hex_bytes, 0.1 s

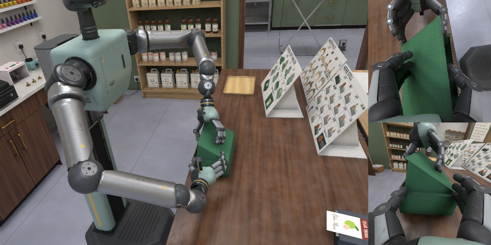R 40 725 876, 27 4 96, 95 -19 -26, 95, tips 0 -57 145, 23 56 146, 0 56 147, -23 56 146. L 47 707 974, -3 79 -61, -88 26 39, 68, tips 0 44 145, 23 -43 147, 0 -42 147, -23 -49 147. Base. Camera 819, -4 53 85, 100 8 0

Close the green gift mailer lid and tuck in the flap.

8057FE7FE80080080035E8008008008008008008008008008008008008028048018008008007A98008008008008008008008008008008157FD800800800
